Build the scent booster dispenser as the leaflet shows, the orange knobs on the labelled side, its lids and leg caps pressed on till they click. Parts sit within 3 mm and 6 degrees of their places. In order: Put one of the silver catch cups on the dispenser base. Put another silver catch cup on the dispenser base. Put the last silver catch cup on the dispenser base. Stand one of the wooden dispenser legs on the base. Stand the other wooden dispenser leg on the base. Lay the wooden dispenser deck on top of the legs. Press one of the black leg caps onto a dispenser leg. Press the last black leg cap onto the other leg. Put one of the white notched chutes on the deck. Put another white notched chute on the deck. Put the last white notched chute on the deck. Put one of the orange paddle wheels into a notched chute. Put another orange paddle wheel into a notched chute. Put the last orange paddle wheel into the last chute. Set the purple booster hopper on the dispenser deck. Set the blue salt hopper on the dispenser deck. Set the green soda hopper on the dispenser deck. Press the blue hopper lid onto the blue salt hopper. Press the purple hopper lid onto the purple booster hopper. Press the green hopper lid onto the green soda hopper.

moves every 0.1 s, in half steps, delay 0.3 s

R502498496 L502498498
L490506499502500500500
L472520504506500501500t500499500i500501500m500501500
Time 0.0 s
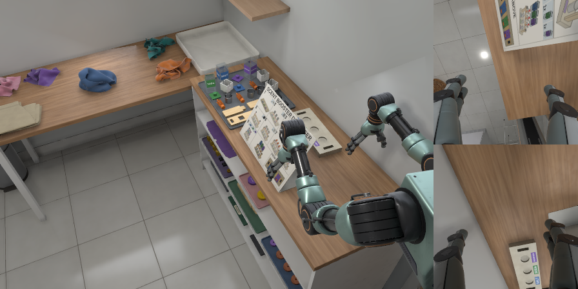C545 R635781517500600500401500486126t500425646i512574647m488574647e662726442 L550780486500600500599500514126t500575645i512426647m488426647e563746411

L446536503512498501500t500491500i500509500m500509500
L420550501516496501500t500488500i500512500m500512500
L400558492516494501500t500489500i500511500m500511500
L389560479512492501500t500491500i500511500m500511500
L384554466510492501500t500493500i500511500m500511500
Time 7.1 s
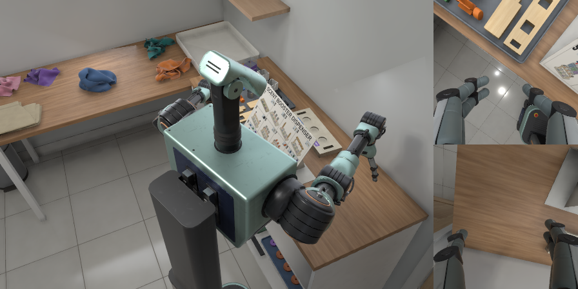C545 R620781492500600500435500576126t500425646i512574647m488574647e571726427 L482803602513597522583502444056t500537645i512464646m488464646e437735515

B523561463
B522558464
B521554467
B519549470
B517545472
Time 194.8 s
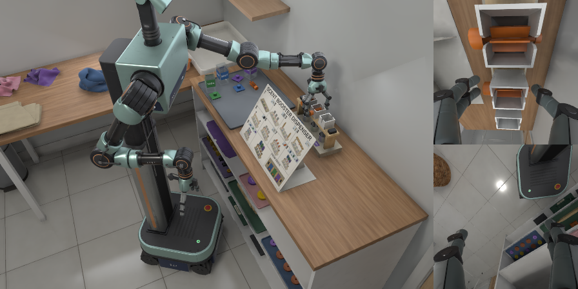C545 R449819487498599489531511595126t500425646i512574647m488574647e371760504 L600789592504596474596503526087t500553645i512449647m488449647e518726615

L497462505
L498478501i500499500
hold
hold
hold
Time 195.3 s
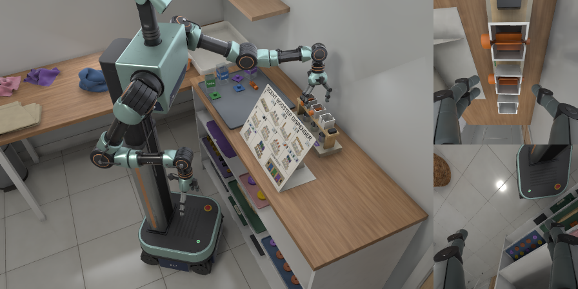C545 R449819487498599489531511595126t500425646i512574647m488574647e371760504 L600779595505596474596503526088t500553645i512448647m488448647e518727617

hold
B499500505
B497498519
B494496537
B492494551
B491493555
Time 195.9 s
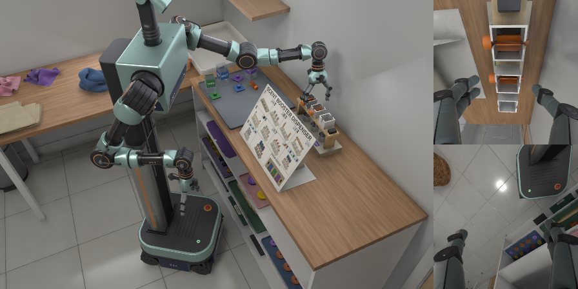C545 R450819487498599489530511595126t500425646i512574647m488574647e371760504 L599778596504596474596503527088t500553645i512448647m488448647e518727617

B492494551
B493495540
B497498520
hold
hold
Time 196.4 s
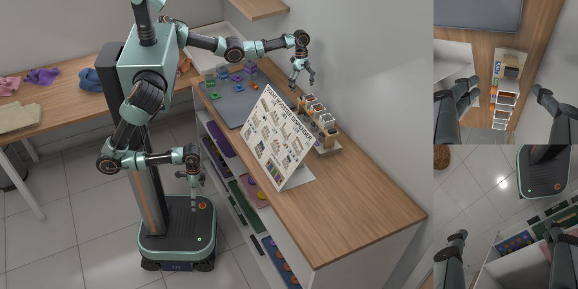C545 R458819493500599489512511599126t500425646i512574647m488574647e378759495 L586778627509596475590503544088t500553645i512448647m488448647e503727632

hold
hold
hold
hold
hold
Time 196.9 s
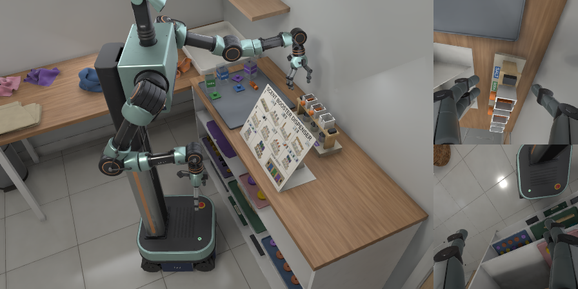C545 R460819493500599489510511599126t500425646i512574647m488574647e380760494 L585778630509596475589503546088t500553645i512448647m488448647e500727635

hold
hold
hold
L491510519500490500500
L485526539500476502500
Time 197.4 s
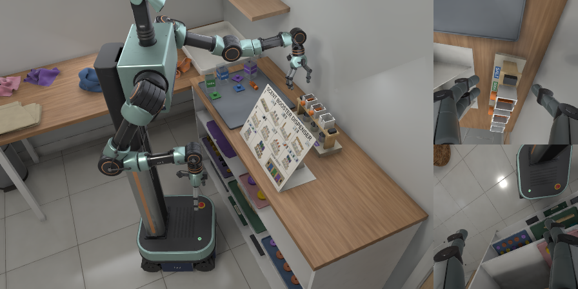C545 R460819493500599489510511599126t500425646i512574647m488574647e380760494 L585778630509596475589503546088t500553645i512448647m488448647e500727635

L475544566500462504500
L468554585498452504500
L457560598500444502500
L448558602502442502500
L440554603502442502500
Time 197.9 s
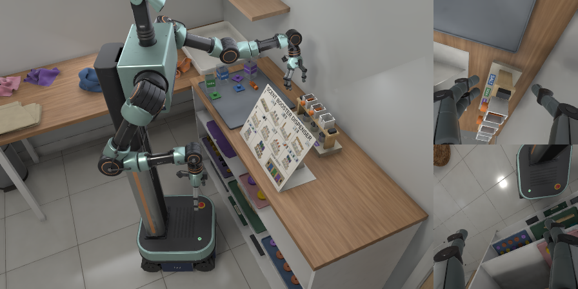C545 R460819493500599489510511599126t500425646i512574647m488574647e380760494 L581785640512597478578504563088t500553645i512448647m488448647e497732639

L434550605502440502500
L427542600504440500500
L419538598504438500500
L413528591504440498500
L402520588506438498500
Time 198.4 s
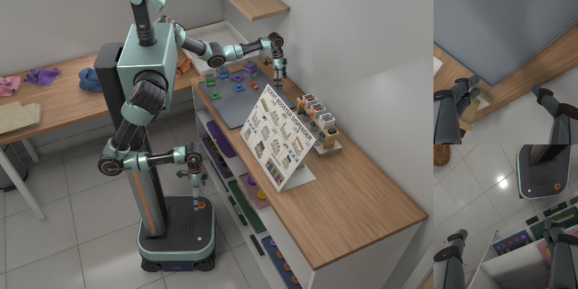C545 R459819493500599489510511599126t500425646i512574647m488574647e380760494 L567800667520597488534504594088t500553645i512448647m488448647e480747654

L395512570504440496500
L392506552502442496500
L404504527500450496500
L422506508498462498500
L458516499498478500500
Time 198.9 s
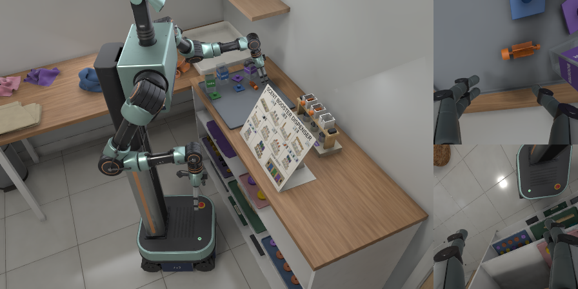C545 R460819493500599489510511599126t500425646i512574647m488574647e380760494 L542807690525597505479500598088t500553645i512448647m488448647e452752673

L488522499
L502516498
hold
hold
hold
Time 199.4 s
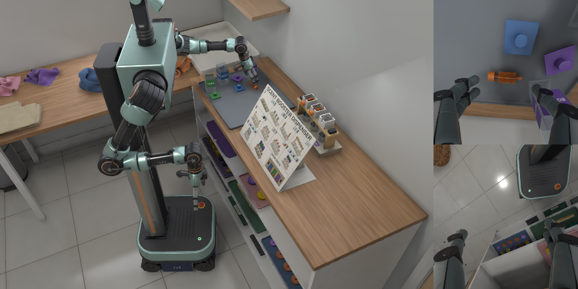C545 R459819493500599489510511599126t500425646i512574647m488574647e380760494 L529810692524597510457501590088t500553645i512448647m488448647e436748682

L502512502
L506528502
L510536501
L510536501
L506532504
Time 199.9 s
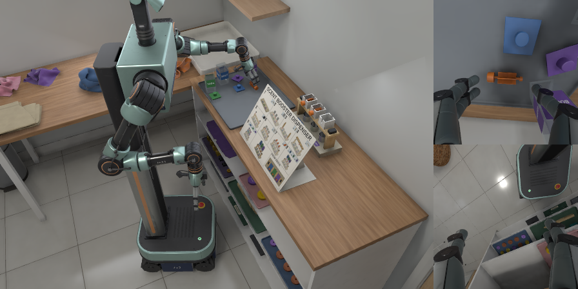C545 R459819493500599489510511599126t500425646i512574647m488574647e380760494 L530813693524597510457501590088t500553645i512448647m488448647e437749681

L504524502502500498500t500495500i500504500m500504500
L504516502t500488500i500512500m500512500
L502510500t500488500m500512500
L500504500i500511500m500511500
Lt500503500i500501500m500501500
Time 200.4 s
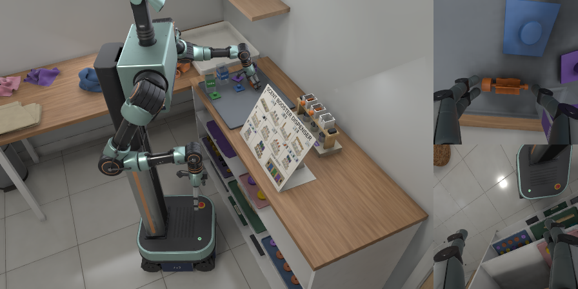C545 R460819493500599489510511599126t500425646i512574647m488574647e380760494 L532822694524596510457501590085t500551645i512449647m488449647e440754675

Lt500498500i500502500m500502500
Lt500494500i500504500m500504500
Lt500492500
Lt500490500i500508500m500508500
L498496498
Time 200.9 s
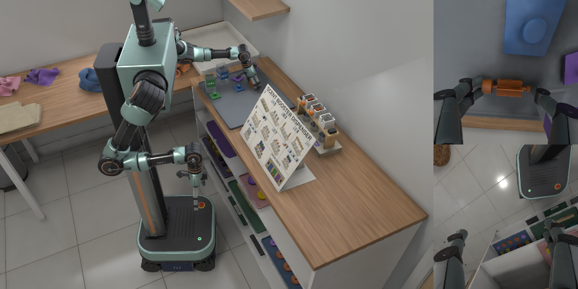C545 R459819493500599489510511599126t500425646i512574647m488574647e380760494 L532822694525596511457501590076t500549645i512455647m488455647e441755674

L500476498500502500500
L510454495502508502500
L537448483504524506500
L564452465507544510500
L580456446507556514500
L587454431507562515500
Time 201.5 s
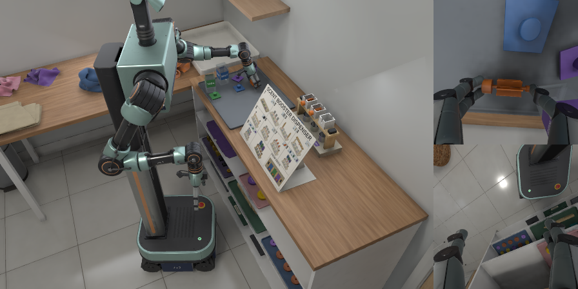C545 R459819493500599489510511599126t500425646i512574647m488574647e380760494 L533818694524596511459500591074t500547646i512456647m488456647e441754676

L582452422505562514500
L578446414503564514500
L567438411503564512500
L565430407503566512500
L557424405503566510500
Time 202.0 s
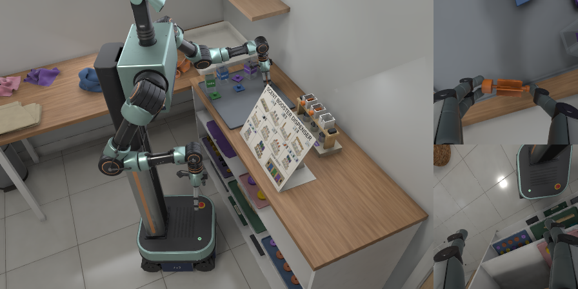C545 R460819493500599489510511599126t500425646i512574647m488574647e380760494 L553807679517598505507494600074t500547646i512456647m488456647e465754661

L551420406503564510500
L541420413503558508500
L534420419503554508500
L521436438502542506500
L513454457502530504500
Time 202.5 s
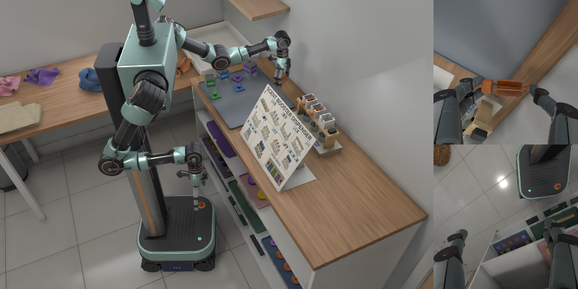C545 R460819493500599489510511599126t500425646i512574647m488574647e380760494 L570789655508600500563495578074t500547646i512456647m488456647e488743644

L504474478500516502500
hold
hold
hold
hold
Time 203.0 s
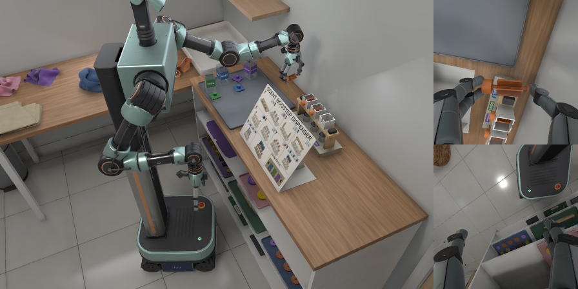C545 R460819493500599489510511599126t500425646i512574647m488574647e380760494 L576774640502600500586498551074t500547646i512456647m488456647e497733634

L498498500
L500500500
hold
hold
hold
B502497497
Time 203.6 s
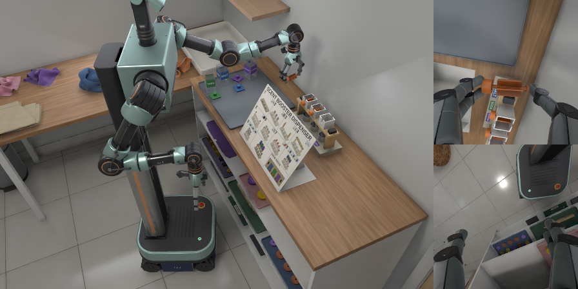C545 R459819493500599489510511599126t500425646i512574647m488574647e380760494 L576774640502600500586498552074t500547646i512456647m488456647e497733634

B509488488
B519475476
B527464466
B532456459
B534453456
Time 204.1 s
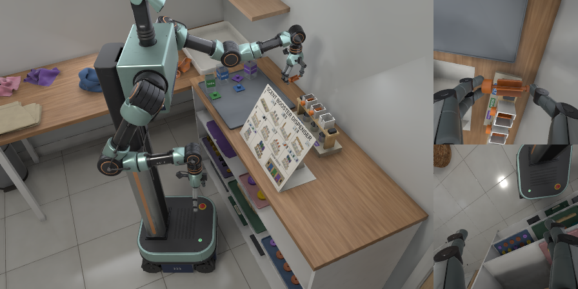C545 R460818488500599488514512598126t500425646i512574647m488574647e381760490 L581774631503600499587498549074t500547646i512456647m488456647e503733626

B531457458
B526464464
B519473474
B510486487
hold
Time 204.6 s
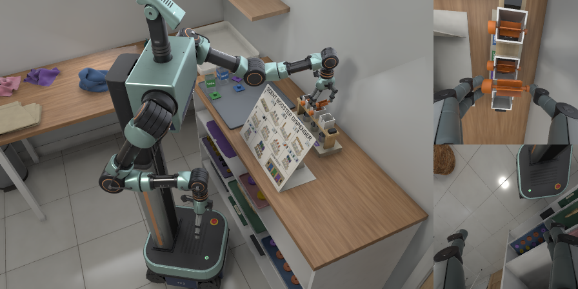C545 R465820457498599490527510596126t500425646i512574647m488574647e385760474 L605775582502600500593498536074t500547646i512456647m488456647e523733594

hold
hold
hold
hold
hold
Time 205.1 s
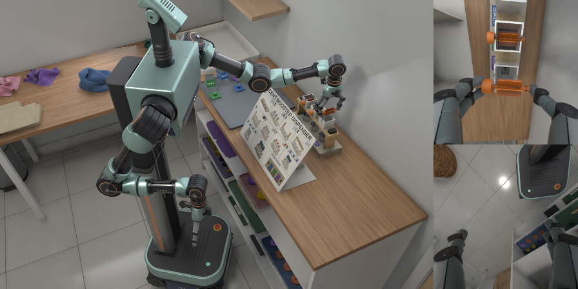C545 R463819452498599489531511595126t500425646i512574647m488574647e385759469 L608774572502600499594498533074t500547646i512456647m488456647e529733581

hold
hold
hold
hold
L490502501501500504500
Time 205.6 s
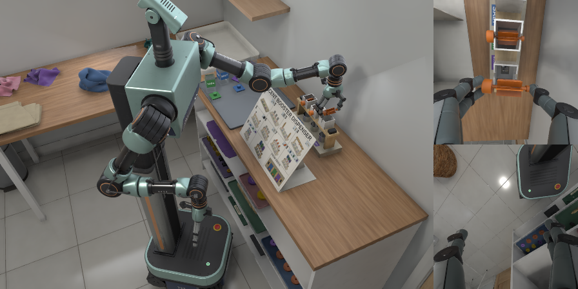C545 R464819451498599489531511595126t500425646i512574647m488574647e386760469 L609774571502600499594498533074t500547646i512456647m488456647e530733581

L484506503502500506500
L488514501
L494518502501500502500
L496514501
hold
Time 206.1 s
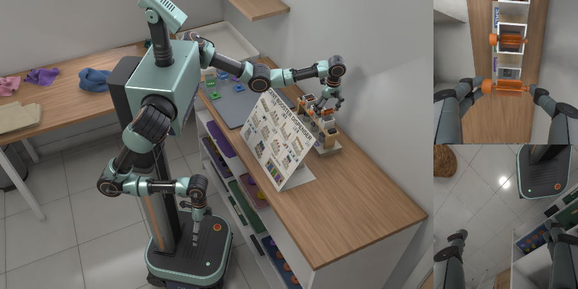C545 R464819452498599489530511595126t500425646i512574647m488574647e386760469 L607776572500600500594500533074t500547646i512456647m488456647e529733581

L498498501
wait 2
L498502501
L500506500
L500510500
L498508499
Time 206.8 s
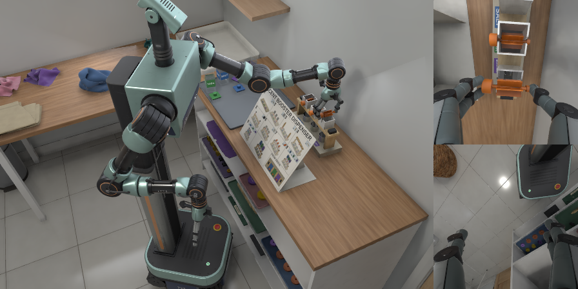C545 R464819452498599489531511595126t500425646i512574647m488574647e386760469 L606778572499600500594501533074t500547646i512456647m488456647e529734581

L496510499
L498510501
L498510501
L498508501
L496510501
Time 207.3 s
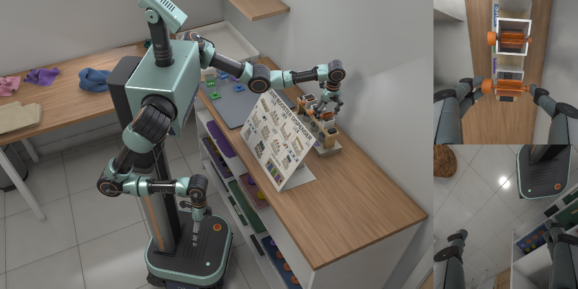C545 R464819452498599489530511595126t500425646i512574647m488574647e386760469 L607781572499600500594501533074t500547646i512456647m488456647e529734581

L496510501
L498510501
L498508501
L498508499
L496508499
